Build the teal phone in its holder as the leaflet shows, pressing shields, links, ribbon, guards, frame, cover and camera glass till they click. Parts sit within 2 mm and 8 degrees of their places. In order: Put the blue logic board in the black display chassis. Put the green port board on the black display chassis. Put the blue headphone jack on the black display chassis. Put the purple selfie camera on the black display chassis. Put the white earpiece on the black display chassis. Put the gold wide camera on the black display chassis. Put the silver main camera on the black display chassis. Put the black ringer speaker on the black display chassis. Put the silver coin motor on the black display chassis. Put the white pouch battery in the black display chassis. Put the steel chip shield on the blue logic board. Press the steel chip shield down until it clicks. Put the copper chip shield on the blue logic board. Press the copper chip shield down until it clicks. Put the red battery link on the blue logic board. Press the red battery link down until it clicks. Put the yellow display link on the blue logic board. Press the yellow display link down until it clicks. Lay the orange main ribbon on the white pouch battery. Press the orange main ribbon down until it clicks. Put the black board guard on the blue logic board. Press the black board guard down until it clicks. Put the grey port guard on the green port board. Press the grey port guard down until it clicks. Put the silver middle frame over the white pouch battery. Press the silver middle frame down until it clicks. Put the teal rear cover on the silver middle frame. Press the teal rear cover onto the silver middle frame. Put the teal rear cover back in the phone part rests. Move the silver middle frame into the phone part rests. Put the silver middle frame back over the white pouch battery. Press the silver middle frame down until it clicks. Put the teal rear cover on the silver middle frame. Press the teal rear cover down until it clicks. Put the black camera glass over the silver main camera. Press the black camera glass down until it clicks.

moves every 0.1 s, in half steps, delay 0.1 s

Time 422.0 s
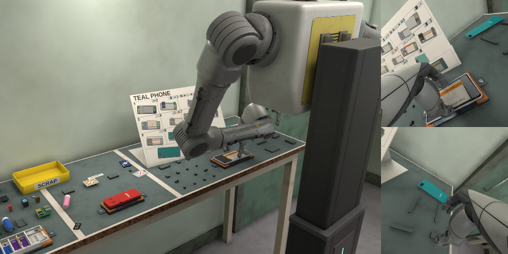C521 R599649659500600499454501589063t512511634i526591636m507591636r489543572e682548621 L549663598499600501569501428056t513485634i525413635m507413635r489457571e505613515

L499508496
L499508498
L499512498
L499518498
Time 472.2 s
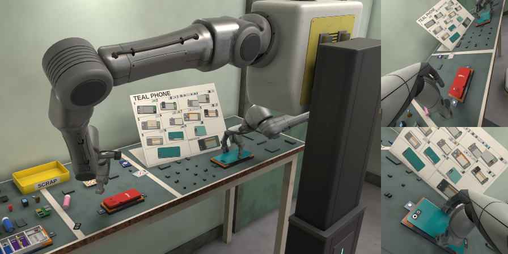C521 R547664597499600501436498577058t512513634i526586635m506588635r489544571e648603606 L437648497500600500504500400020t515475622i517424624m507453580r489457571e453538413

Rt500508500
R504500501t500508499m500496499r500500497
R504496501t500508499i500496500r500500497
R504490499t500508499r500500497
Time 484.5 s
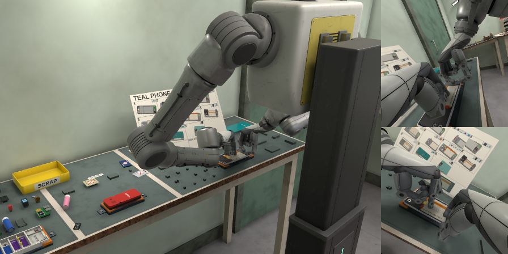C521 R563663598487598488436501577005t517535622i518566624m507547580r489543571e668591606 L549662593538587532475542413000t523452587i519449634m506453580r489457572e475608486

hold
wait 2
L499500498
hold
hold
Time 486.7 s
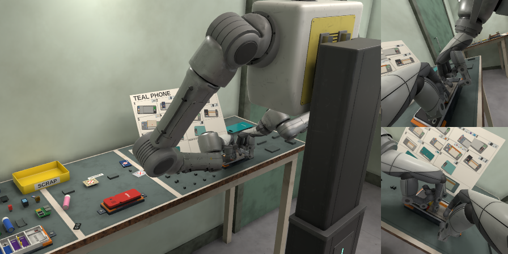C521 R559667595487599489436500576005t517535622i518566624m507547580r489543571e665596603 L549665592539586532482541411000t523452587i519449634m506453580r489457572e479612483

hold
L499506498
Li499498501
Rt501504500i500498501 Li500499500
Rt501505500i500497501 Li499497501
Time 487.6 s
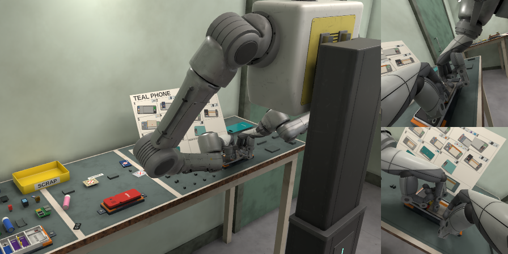C521 R559667595487599490436499577000t518541623i519561623m507547580r489543571e665596603 L549665592539586532482542411000t523452587i519448635m506453580r489457572e480612482

Rt500501500i500496501
Ri500496500
Rt501511496i501493496m500500499r500500499 Li500499500
Rt502516493i503489493m500500496r500500497
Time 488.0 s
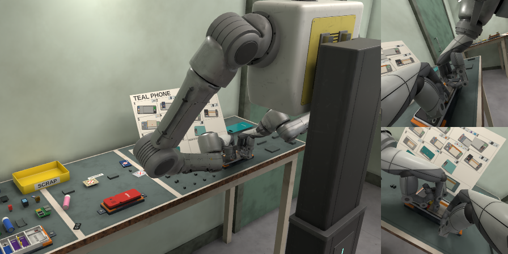C521 R559668595487599489436500577000t518543623i520556623m507547580r489543571e665596603 L549665592539586532482542411000t523452587i518448635m506453580r489457572e480612482

Rt501512495i501493496r500500497
Rt502514494i501490494m500500496r500500497 L499506498i499497501
Rt502515494i498488493m500500497r500500497
Rt502516493m500500497r500501497
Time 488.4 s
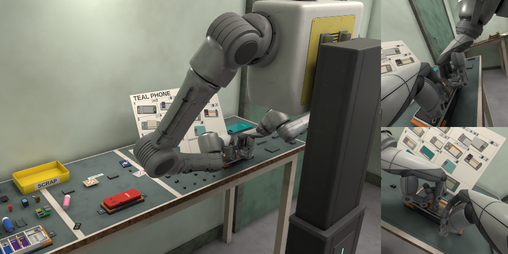C521 R559668595487599489436500577000t519544623i522556623m507547576r489543567e665596603 L549665592539586532482542411000t523452587i519448634m506453580r489457572e480612482

Rt502516492i500487492 Li500498500
Rt502517492 Li500499500
R500500500t502518491i502486491 L500510500
R500498500t503518491i501485490 L499512498i499497501
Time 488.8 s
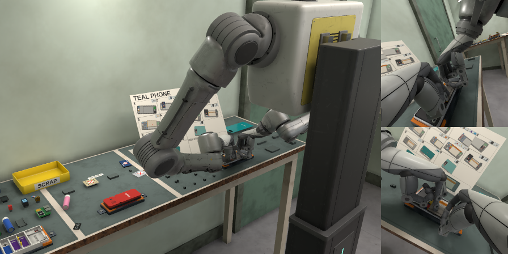C521 R559668595487599489436500577000t519544623i523556623m507547573r489544565e665596603 L549665592539586532482542411000t523452587i519448634m506453580r489457572e480612482

R500496500500500500500t503519491i501484490 L499514496
R500494500t503520490 L499516498
Rt503521489i503483489 Li500499500
Rt503522488i504481488 L500518500
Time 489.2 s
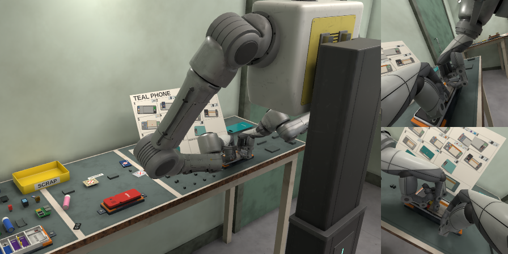C521 R559667595487599489436500577000t519545623i520557623m507547573r489544565e665596603 L549665592539586533482542411000t523452587i518447635m506453580r489457572e480613482

Rt503523488i504480487m500501499
Rt504524487 Li499497501
Rt504524486i504479485r500501499
Rt504525486
Rt504526485i505478484 Li500499500
R498494501t504526484i505477483e497494509
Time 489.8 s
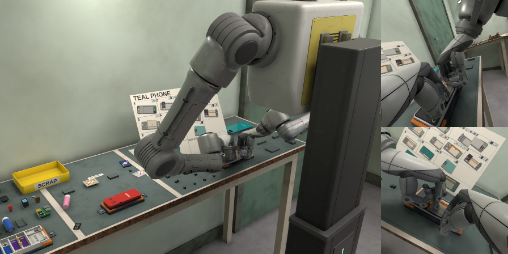C521 R559667595487599489436500577000t519545624i520556624m507548572r489545564e665596603 L549665592539586533482542411000t523452587i518447635m506453580r489457572e480613482

R498490501t504527484m500500499 L499520498
R498488501t504528483i505476482 L499522498i499497500
R498486501t505529482r500500499 L499524496i499496501
R498484501t505529481i506475480
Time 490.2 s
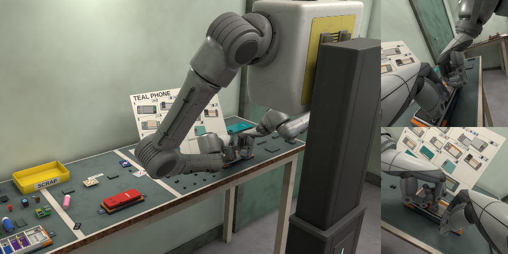C521 R559667595487599489436500577000t519545624i520556624m507548571r489545564e665595604 L549666592539586533482542411000t523452587i519448634m506453580r489457572e481613481

R499492498t505530481 L499526498i499496501
R502498499t505530481 Li499496501
Rt505531480i506474479m500500499
Rt505532479
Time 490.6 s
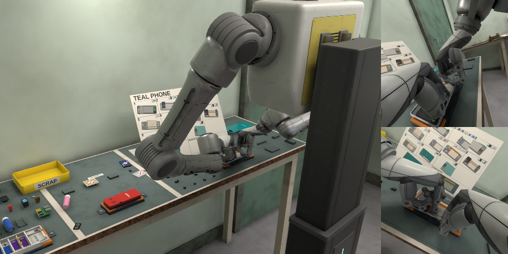C521 R559665595487599489436500577000t519545624i520556624m507548571r489545563e665595604 L549666592540586533482543411000t523452587i518447635m506453580r489457572e481613481

R500498500t506534478i507472477r500500499 Li498495501
Rt506534478
Rt506535477i507471476
Rt506535476i507470475m500500499
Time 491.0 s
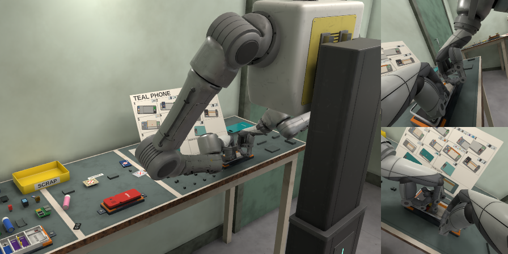C521 R559665595487599489436500577000t519545624i520556624m507548570r489545562e665595604 L549666592540586533482543411000t523452587i518447635m506453580r489457572e481613481

Rt506536475 Li498495501
R501500502t506536475i507469474r500501499 Li498494501
R501502504t506537474i507469473
Rt506537473i508468472
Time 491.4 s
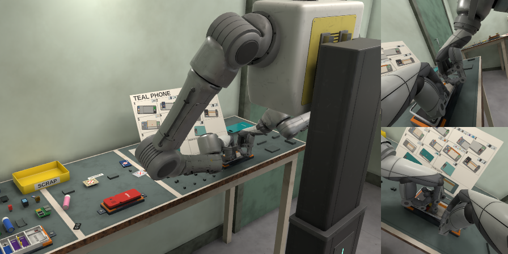C521 R559665595487599489436500577000t519545624i520556624m507548570r489546562e665595605 L549666592540586533482543411000t523452587i518446635m506453580r489457572e481613481

Rt507538473m500501499 Li498494501
Rt506538472i508467471
Rt507539471i509467470 Li498493501
Rt506537473i508468472r500500499 L499522502
Rt506533478i507472478m500500499 L498512501
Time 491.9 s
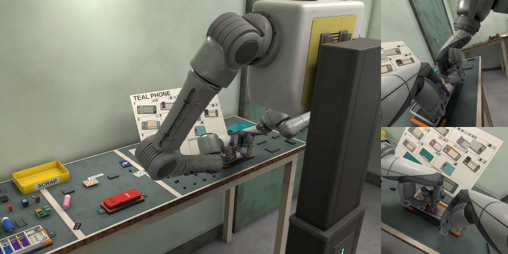C521 R559665595487599489436500577000t519545624i520556624m507549569r489546561e665595605 L549666591540586533482543411000t523452587i518446635m506453580r489457572e481613481

Rt504528483i505476483 L498504501
Rt504525486i505479486 L501496502
Rt504523487i504481488 L500488500
Rt504522488i504482489 L501478498
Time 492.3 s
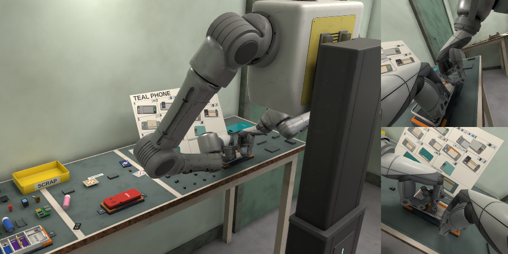C521 R559665596487599489436500577000t519545624i520556624m507549568r489546560e665595605 L549665592539586532482541411000t523452587i518445635m506453580r489457572e479612483

Rt503521489i503483490 L499470496i500501500
Rt503520489i503484490 L501466496i500503499
Rt503520490 L493468490i501503499
Rt503519490 L472476475
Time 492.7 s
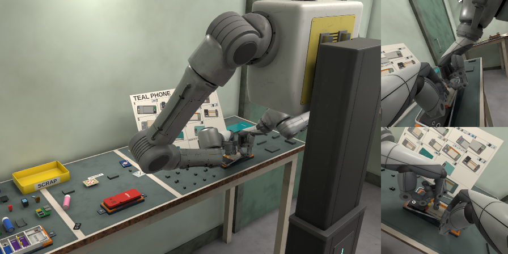C521 R559665595487599489436500577000t519546624i520556624m507549568r489546560e665595604 L549659592539586532482541411000t523452587i518447635m506453580r489457572e474608484

R499496498t502519490i502484490 L455484462499500502500i500501500
R499490496t502518490 L457490461497502505500
R499482496t502518491i502484491 L457490463494502508500e448458493
R499476498t502518491 L448490459488494510500e440446495
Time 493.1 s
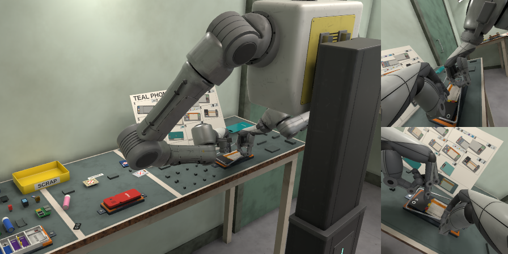C521 R559664595487599489436500577000t519546624i521556624m507549568r489546560e665594605 L541656585537588531481539410000t523452587i518448635m506453580r489457572e465602479

R503476503t502518491 L435488453482484510500e438440488
R508484512t502518491 L432486448480478508500e444442482
R514494525t502518490 L434486447480478510500
R519498540t502518490 L434486447481478512500
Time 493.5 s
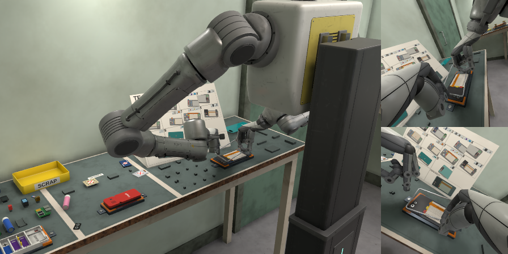C521 R560660597487599489436500577000t519545624i520556624m507549568r489546560e667591607 L527654576528593524489527404000t523452587i519448635m506453580r489457572e454590475

R528500556t502518490 L434486447481478512500
R535502575t502518491e526442532 L432486448481478512500e464448478
R541502588t502518491e527434534 L432488448481478512500e468450478
R543500592t502518491e526434530 L432488450483478513500e472454477
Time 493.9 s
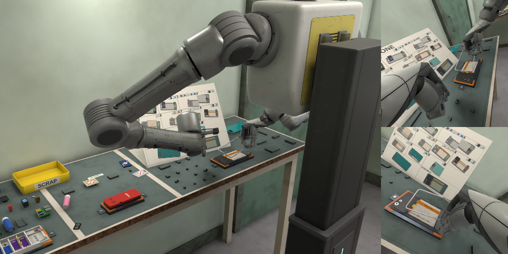C521 R566660610487599489436500577000t519545624i520556624m507549568r489546560e672580613 L512651565517598514503514401000t523452587i519448635m506453580r489457572e446580469

R545500591t502518491 L432488448483478513500
R545500591t502518491 L432486448483476513500
R544500589t502518491 L437488452485478513500
R544500589t502518491 L453490464489484512500
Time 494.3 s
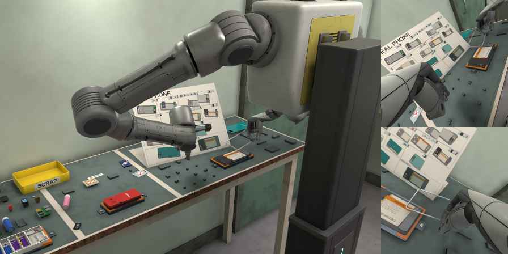C521 R575661629487598489436500577000t519545624i520556624m507549568r489546560e677569616 L497649554506600505519504402000t523452587i519448635m506453580r489457572e443573463

R543500592t502518491 L470494476492490509500
R543500592t502518491e501462518 L481496487495494506500e494488502
R543500592t502518491 L491498490497496503500
R542500590t502518491 L496498493
